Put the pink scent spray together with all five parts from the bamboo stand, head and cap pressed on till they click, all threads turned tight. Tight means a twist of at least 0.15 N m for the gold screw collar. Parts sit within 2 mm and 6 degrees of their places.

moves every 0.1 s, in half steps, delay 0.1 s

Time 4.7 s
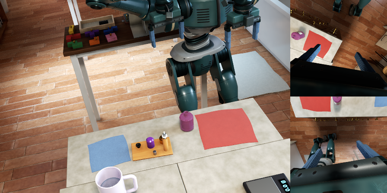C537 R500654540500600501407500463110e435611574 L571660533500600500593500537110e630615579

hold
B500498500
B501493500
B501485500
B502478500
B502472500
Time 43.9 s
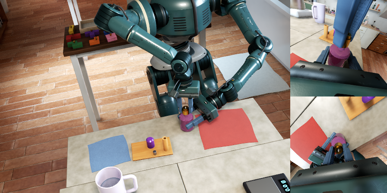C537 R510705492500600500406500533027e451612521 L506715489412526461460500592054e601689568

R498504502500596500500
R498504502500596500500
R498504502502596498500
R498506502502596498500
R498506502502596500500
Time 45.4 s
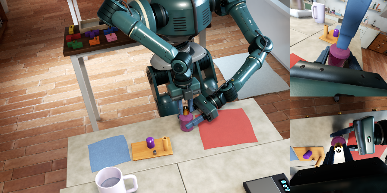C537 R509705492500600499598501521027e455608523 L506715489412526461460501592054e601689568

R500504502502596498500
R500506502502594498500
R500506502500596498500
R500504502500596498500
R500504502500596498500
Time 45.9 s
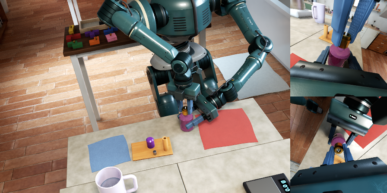C537 R509705492499600500580500440027e455609522 L506715489412526461460501592054e601689568

R502504502500594498500
R502504502500594498500
R502504502500596498500
R500504500500578498500
R500504500500542498500
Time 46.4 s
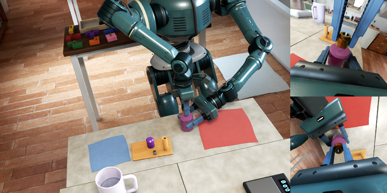C537 R509705492499600500506500400027e455609522 L506715489412526461460501592054e601689569

hold
hold
R500504500500500500510e491512496
R500504500500500500508
hold
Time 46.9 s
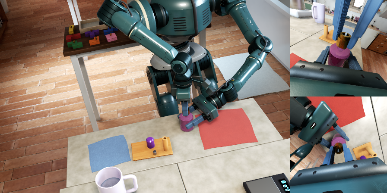C537 R509705492500600500487500401028e454609522 L506715489412526461460500592054e601689568

R502500500
R502500500498494500500
R500500500500458500500e477524491
R500500500500416500500
R498500500500394500500e473532492
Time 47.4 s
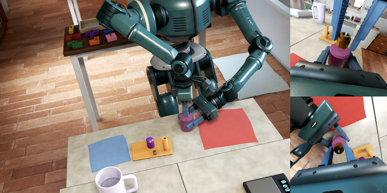C537 R510705492500600500499500400035e452612521 L506715489412526461460500592054e601689568

R500500500498388500500
R500500500498388500500
R500500500500388500500
R500500500500388502500
R500500500500388500500
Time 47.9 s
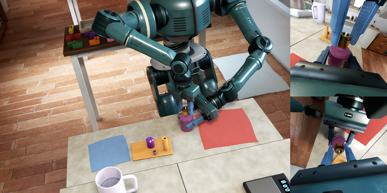C537 R509706492500600500583500444035e447618520 L506715489412526461460500592054e601689568

R500500500500388500500
R500500500498388500500e491516496
R500500500498388500500
R500500500500388500500e491518496
R500498500500388500500
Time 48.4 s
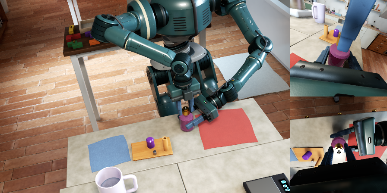C537 R509705492500600500592500540035e445621519 L506715489412526461460500592054e601689568

R500500500498388500500
R500500500498388500500
R500500500500388502500e506490501
R500500500500388502500
R500498500498390500500
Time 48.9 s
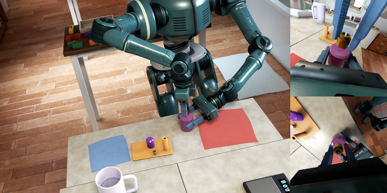C537 R509705492500600500515500599035e445623518 L506715489412526461460500592054e601689568

R500500502500390500500
R500500500500388500500e502498500
R500500500500386500500
R500500500498386500500
R500500500498388500500e502496500
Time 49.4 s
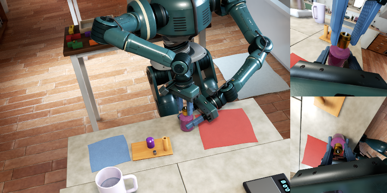C537 R509705492500600500424500565035e445623519 L506715489411526461460500592054e601689568

R500500500500388502500
R500498500500388502500
R500500500500388500500e500502500
R500500500500390500500e502494502
R500500500498392500500
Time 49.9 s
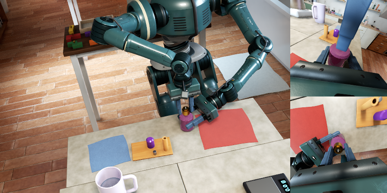C537 R509705492500600500405500470035e445623519 L506715489412526461460500592054e601689568

R500500500498418500500
R500500500500452500500
R500500500500478500500
hold
hold
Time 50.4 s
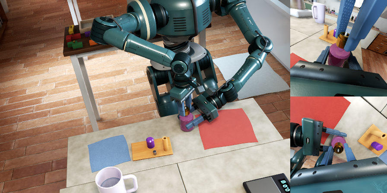C537 R509705492500600500440500420035e444623519 L506715489411526461460500592054e601689568

R500500500500502500465
hold
hold
hold
hold
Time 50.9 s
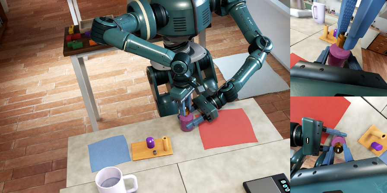C537 R509705492500600500439500420027e444623519 L506715489411526461460500592054e601689568

hold
R500500500500542500500
R500500500502586500500
R500500500502606500500e508488502
R500500500502606500500
R500500500500606500500
